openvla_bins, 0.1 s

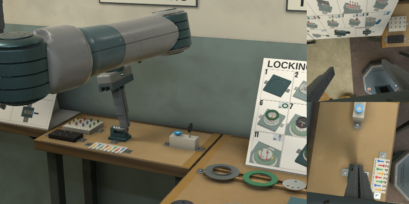R -87 65 1544, 18 96 23, -43 28 -86, 1. L -519 -192 1544, 2 95 31, 94 9 -34, 128. Camera 590, -2 -95 -31

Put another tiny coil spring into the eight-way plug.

128 128 128 128 128 128 27 128 128 128 128 128 128 255
